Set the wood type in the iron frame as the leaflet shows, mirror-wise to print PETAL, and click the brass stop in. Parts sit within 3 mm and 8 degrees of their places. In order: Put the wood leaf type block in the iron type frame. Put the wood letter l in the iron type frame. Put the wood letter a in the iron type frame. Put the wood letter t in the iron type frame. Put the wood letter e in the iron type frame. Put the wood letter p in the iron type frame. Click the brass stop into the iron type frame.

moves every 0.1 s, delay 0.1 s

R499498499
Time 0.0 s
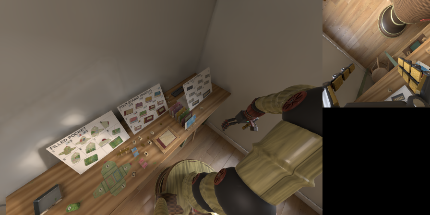C554 R631678331500600500400500501132e576541271

B500498503
B501494509
B502488518
B503482528
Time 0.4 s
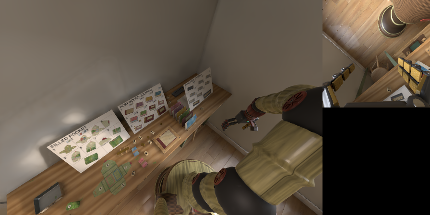C554 R631678331500600500400500502132e577541271

B505476538
B506470547
B507465555
B508460562
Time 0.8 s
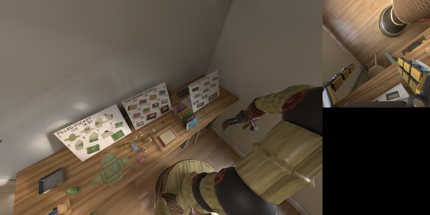C554 R631678331500600500400500502132e576541271

B510456568
B511453573
B512450578
B512448582
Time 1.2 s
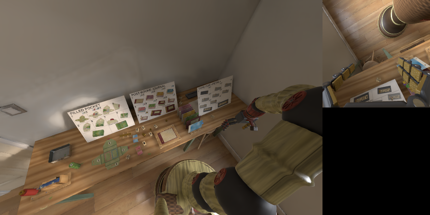C554 R631678331500600500400500502132e575541271

B512446584
B513446584
B513446584
B512447584
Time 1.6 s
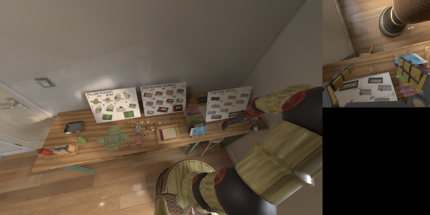C554 R631678331500600500400500502132e574541271

B512448581
B512450577
B511453573
B509457568
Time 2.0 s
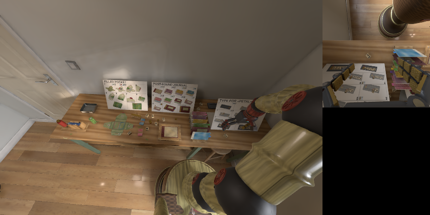C554 R630678331500600500400500502132e576541272

B508461561
B507466553
B506471545
B505477536
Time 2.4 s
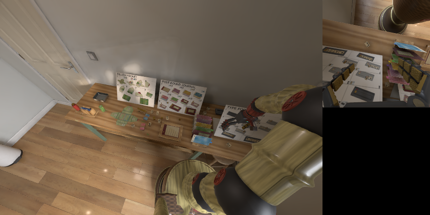C554 R630678331500600500400500502132e575541271

B503482527
B502489517
B501495508
hold
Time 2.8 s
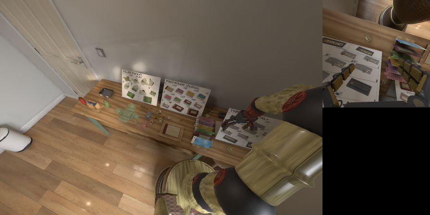C554 R630678330500600500400500502132e575541271

hold
hold
hold
R490500501500498500460
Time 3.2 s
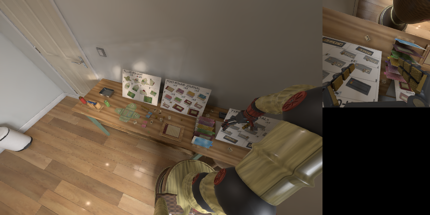C554 R631678331500600500400500502132e576541271

R478502504500495500460
R463505508500491500460
R453507511500488500500
R443510513500486500500
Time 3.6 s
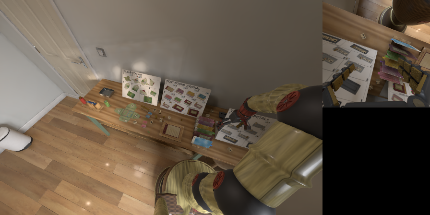C554 R620680333500600500400500492131e573540272

R437511515501484501460
R434512515501483501460
R434512516501483501460
R434512516500483502460
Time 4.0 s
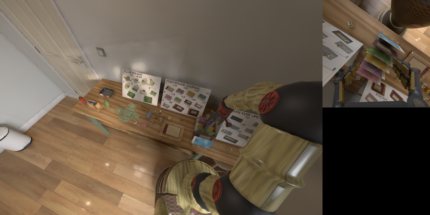C554 R595685340502600500405502470101e565540273

R434513516500483502460
R435513517501483502460
R434514517501483502466
R434514516501483502500
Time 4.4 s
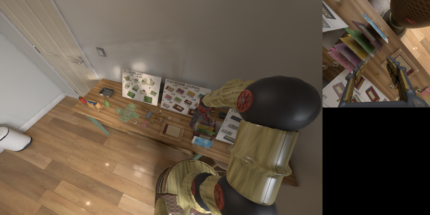C554 R567691347501600500415501448065e557542279

R435515516500482502500
R435514516500482502500
R435514516500482502500
R435514516501482502500
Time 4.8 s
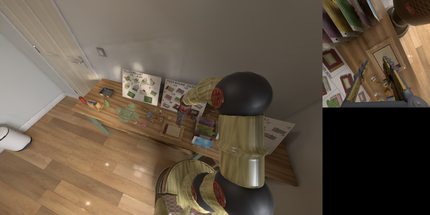C554 R540698354501600499431501428044e547546288

R435513516501482502500
R436513517501482502500
R437512517500483502500
R442513516500484502500
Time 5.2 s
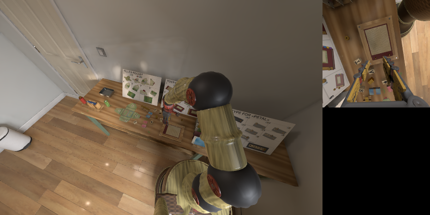C554 R513704361501600500451501413044e535552296

R448512514500485502500
R455512512501487502500
R461511510501489501500
R470511508501492501500
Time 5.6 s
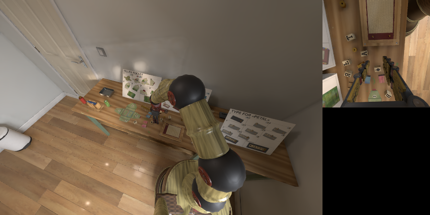C554 R492709366501600500470500405044e523560303

R477511506500494501500
R486510504500496501500
R493508502501497501500
R498504501
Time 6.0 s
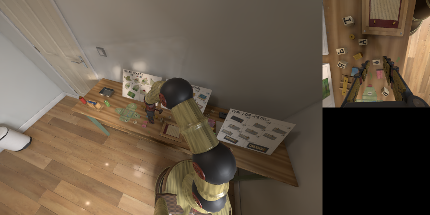C554 R483715369501600499478500403044e516566307

hold
R501498499500500501500
hold
hold
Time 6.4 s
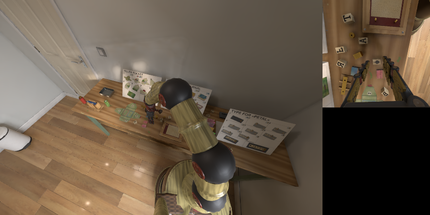C554 R483715369500600500479500402044e516567308

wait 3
R502497498
hold
R501497498
hold
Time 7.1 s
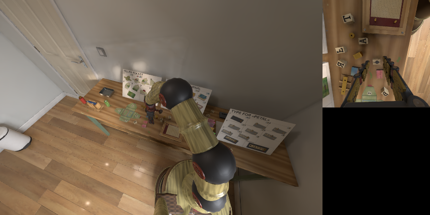C554 R483715369500600500479500402044e516566308

hold
R498503500
R495508501500499500500
R494512500500498500500
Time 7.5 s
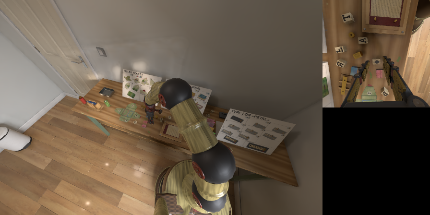C554 R482716369500600500479500402044e516567308

R496511500
R499510499
R500508499
R501504499
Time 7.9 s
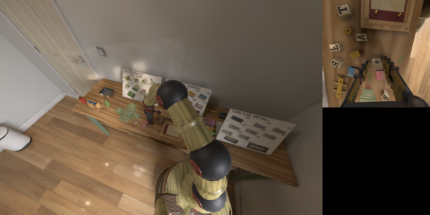C554 R481722369500600500480500402044e514571310

hold
hold
hold
R501499499500500500482
hold
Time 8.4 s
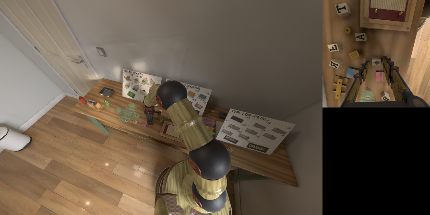C554 R481723369500600500480500402044e513572311

hold
hold
hold
hold
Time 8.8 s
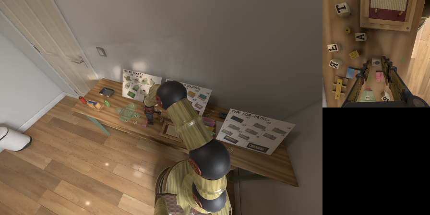C554 R481723369500600500480500402033e513572311

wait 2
R501496499
R502487499500501500500
R505477499500503500500
R516467500501508500500
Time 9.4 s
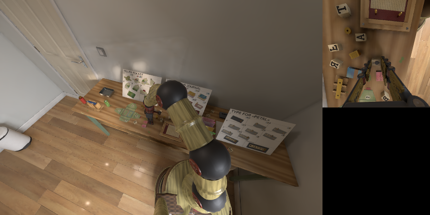C554 R481721369500600500480500402030e514571310

R528462501501515500500
R543463503500524500500
R554469504500530499500
R560478505500533499500
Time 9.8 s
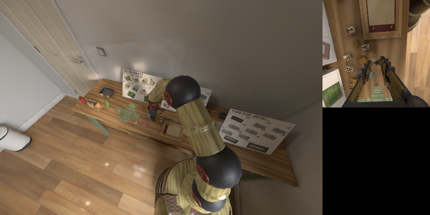C554 R491707371500600501460501408030e522561305

R562484506500535498500
R563488505500535498500
R564489504501535498500
R565489503501534498500
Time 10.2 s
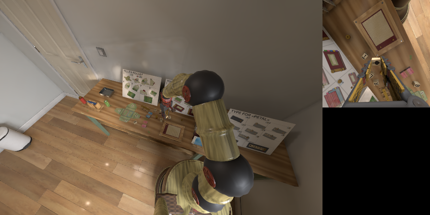C554 R516700373501600501421501438030e535555302

R566489503500533497500
R566488502500532497500
R566487502500531498500
R567485502500530498500
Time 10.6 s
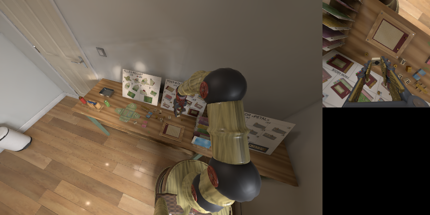C554 R543696374503600501402503482030e546552300

R567485501500530498500
R567488501500531498500
R566492502499532498500
R566497505499533498500
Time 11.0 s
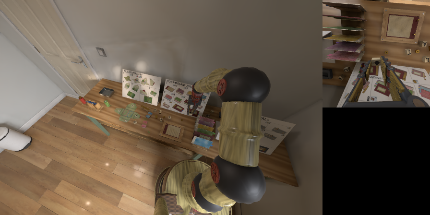C554 R566691375504600500402504520030e558550298

R565500507499534497500
R564506508499535498500
R563509509499535498500
R563512509499534498500
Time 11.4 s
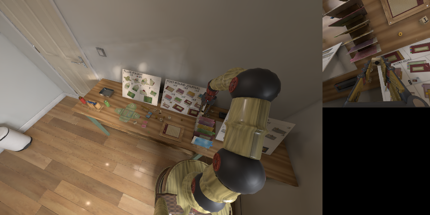C554 R596691378504600495427506568030e569555303

R562514511500534498500
R560516511500534498500
R558516511499534498500
R554516511499531498500
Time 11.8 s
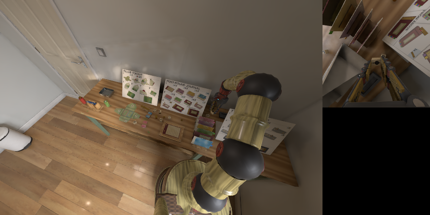C554 R622697382502600492468508594030e583565311

R549516511500528499500
R542514509500525499500
R536511507500522499500
R528509506500517499500
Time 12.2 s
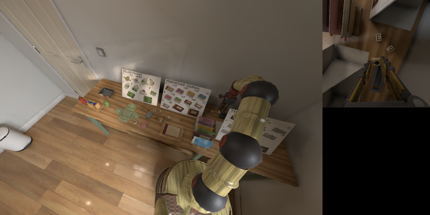C554 R642704387498600490509510599030e596578317

R523507505500514499500
R516506503500510499500
R511504502500507499500
hold
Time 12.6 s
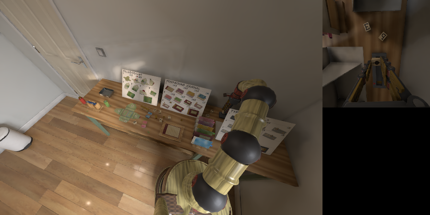C554 R653708389496599490530511595030e603587320

hold
R499498499
hold
R499499499
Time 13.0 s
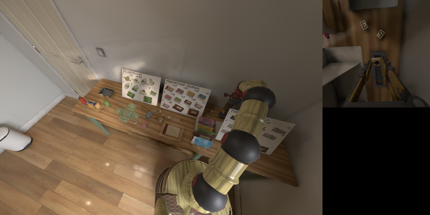C554 R654709390497599490533510594030e604588320

R499501499
R499503499
R499504499
R499504499
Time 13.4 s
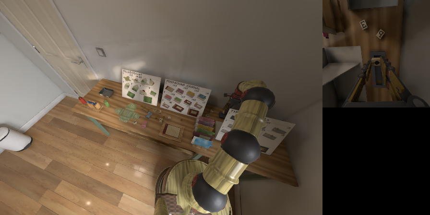C554 R654710390497599490533510594030e604589321

R500504499501499500500
R500503499
R500503499
R499503499
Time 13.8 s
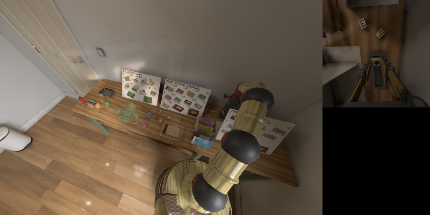C554 R655712390496599491532510594030e605590321

R499504499
R499504499500499499500
R500504499
R500504499
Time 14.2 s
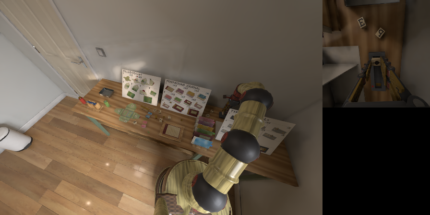C554 R655715390497600491531510594030e605591322

R500504499
R500504499
R500503499500499500500
R499502500
